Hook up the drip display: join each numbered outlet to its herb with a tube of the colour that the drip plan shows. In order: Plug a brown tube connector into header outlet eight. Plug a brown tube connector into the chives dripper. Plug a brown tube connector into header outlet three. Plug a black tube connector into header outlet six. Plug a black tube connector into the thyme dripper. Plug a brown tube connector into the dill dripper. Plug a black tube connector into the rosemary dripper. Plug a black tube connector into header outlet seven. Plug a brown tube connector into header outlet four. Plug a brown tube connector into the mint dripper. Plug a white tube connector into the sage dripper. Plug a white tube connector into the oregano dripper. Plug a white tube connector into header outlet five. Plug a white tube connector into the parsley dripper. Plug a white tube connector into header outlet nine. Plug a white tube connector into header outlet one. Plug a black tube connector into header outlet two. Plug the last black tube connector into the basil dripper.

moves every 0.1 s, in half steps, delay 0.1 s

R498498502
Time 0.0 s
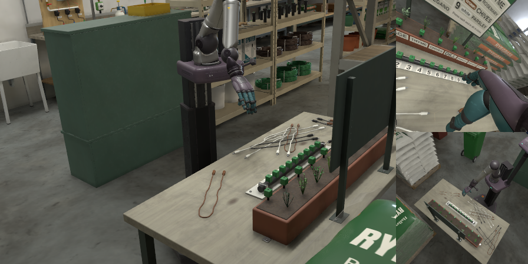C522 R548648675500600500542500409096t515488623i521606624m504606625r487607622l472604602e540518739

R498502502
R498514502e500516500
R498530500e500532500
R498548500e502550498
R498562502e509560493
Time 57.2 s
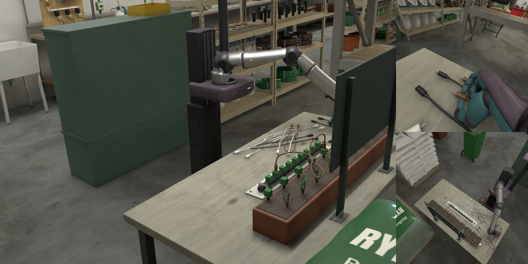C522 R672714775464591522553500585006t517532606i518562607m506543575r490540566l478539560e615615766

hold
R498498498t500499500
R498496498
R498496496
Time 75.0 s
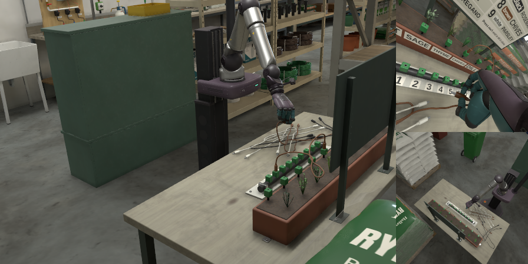C522 R591670676489599493547499412001t517535606i519557608m507545563r490543556l478542550e560551756

R521496518487454517500
R521496516487454515500
R521496516485454515500
R521496516485454513500
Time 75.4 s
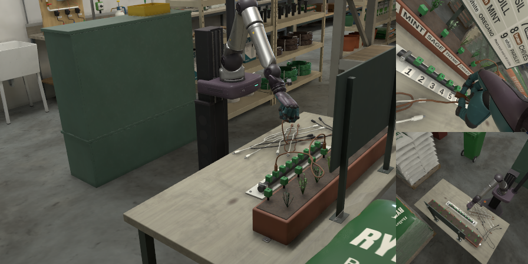C522 R594670678483597482569499427001t517535606i519557608m507545563r490543556l478542550e558551756

R521496514483454513500
R523496512481454510500
R523496508481454510500
R524496506481454508500e495502492
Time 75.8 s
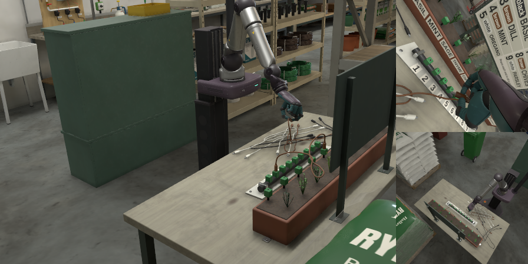C522 R598669679482593469585498447001t517535606i519557608m507545563r490543556l478542550e556551755

R524498504479454508500e493504487
R522498500479454506500t501508496i501491494e491508483
R522500496480454504500
R521500492480454504500
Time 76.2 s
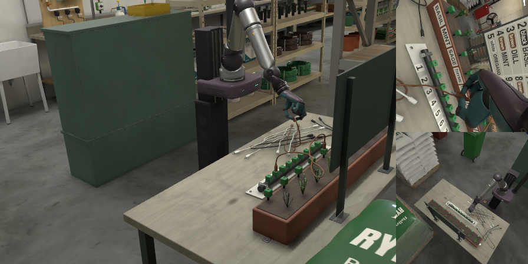C522 R602669679488588454596498471001t517535606i518557608m507545563r490543556l478542550e554551754

R519500488478452502500t502511495i502489493
R517500485478452500500t502513494i503487492
R515500483478454498500t502514492i503486490
R513500483478454498500t503516491i504484489
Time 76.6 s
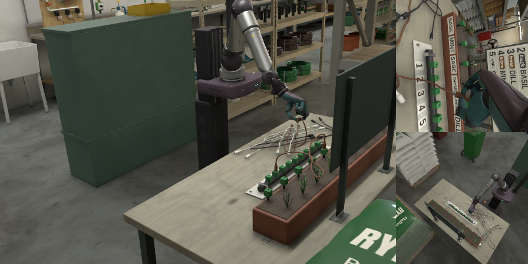C522 R606669676501582442600498498001t517535606i518557608m507545563r490543556l478542550e551554749

R512502481478454496500t503518490i504483488
R512504479476454494500
R512508479475456492500
R514510477473458490500
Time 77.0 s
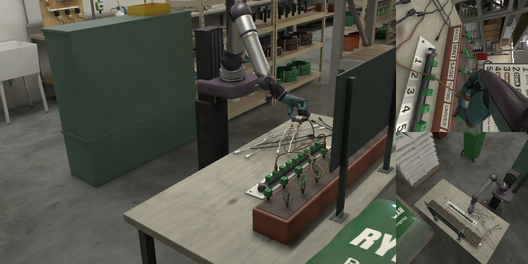C522 R609669673518574435597498524000t517536606i518557608m507545563r490543556l478542550e549557744

R514514475471462488500
R514522473467466485500
R514538475463474481500
R512552479460484477500t502515491i504484489
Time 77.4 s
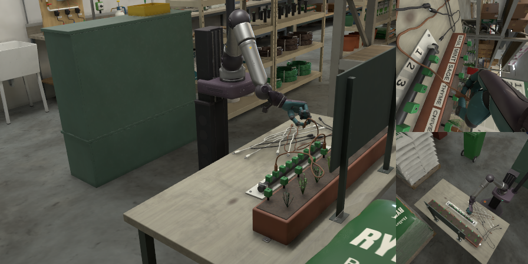C522 R612671668537560429589497545000t517536606i518557608m507545563r490543556l478542550e547564737

R507564487466492479500
R503566492477498486500t501512493i503487491r500500499
R500562498487500493500t501509496i502490494m500500499
R500554500t501507496i502491494e494552471
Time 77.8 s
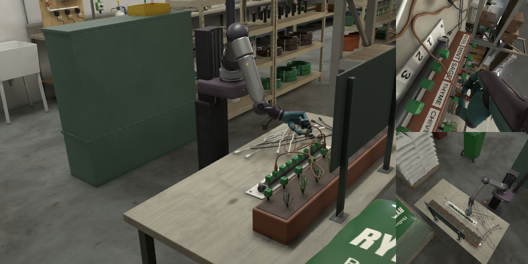C522 R614682665546542422587497550001t517536606i518557608m507545562r490543555l478542550e544580725

R500544502
R500534502
R500522502
hold
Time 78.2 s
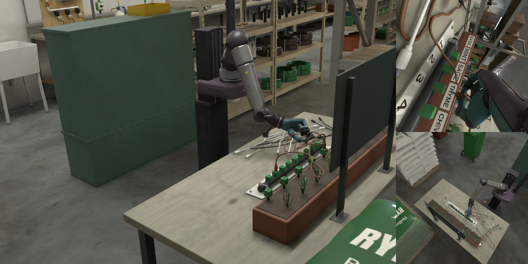C522 R614688665546541422587497550001t517535606i519557608m507545562r490543555l478542550e543585722

hold
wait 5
R502498504
hold
hold
